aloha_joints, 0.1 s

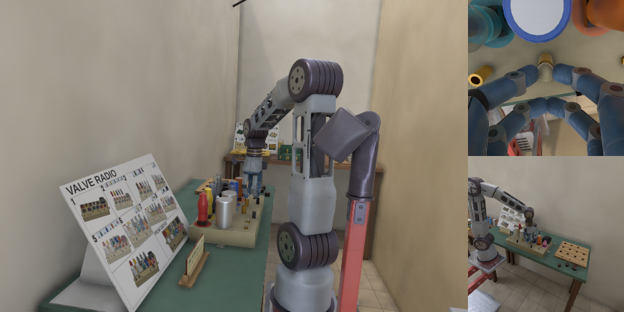R joints 61 -2 121 0 60 39, 502 -326 82, 0 0 -100, -17 -98 0, 11, tips 18 -13 146, 18 13 146, -18 7 143, -18 -5 143. Torso joints 217. Base. Camera 406 777 426, 15 -97 -18, -99 -16 4
[1.063, -0.031, 2.121, 0.004, 1.051, 0.680, 0.09, 0.018, -0.013, 0.146, 0.018, 0.013, 0.146, -0.018, 0.007, 0.143, -0.018, -0.005, 0.143, 0.217, 0.000, 0.000, 0.000]

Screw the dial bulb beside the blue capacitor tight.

[1.048, -0.042, 2.133, 0.011, 1.053, 1.224, 0.00, 0.018, -0.003, 0.142, 0.018, -0.002, 0.140, -0.018, -0.001, 0.140, -0.018, 0.002, 0.140, 0.217, 0.000, 0.000, 0.000]
